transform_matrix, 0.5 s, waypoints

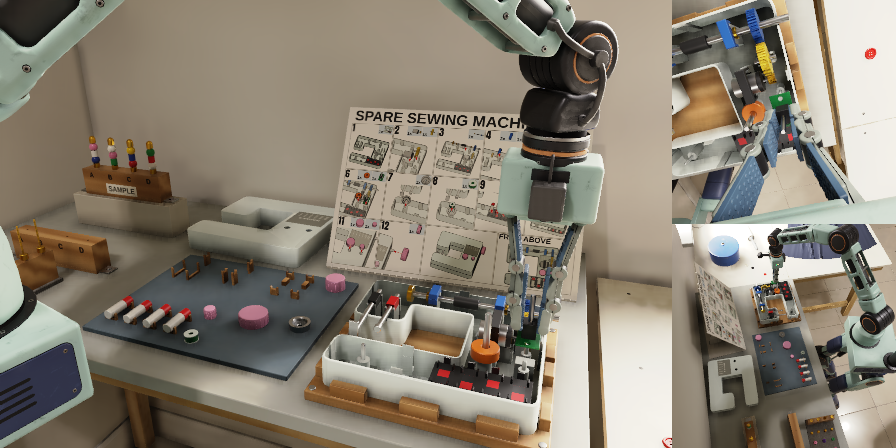R 470 -388 116, -2 0 -100, 26 -97 -1, 15. Base. Camera -104 -544 449, 74 56 -37, 60 -80 -2
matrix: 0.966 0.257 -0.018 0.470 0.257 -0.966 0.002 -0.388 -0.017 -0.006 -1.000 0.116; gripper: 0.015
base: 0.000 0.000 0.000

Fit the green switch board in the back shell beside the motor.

matrix: 0.966 0.257 -0.019 0.469 0.257 -0.966 0.010 -0.386 -0.016 -0.014 -1.000 0.094; gripper: 0.009
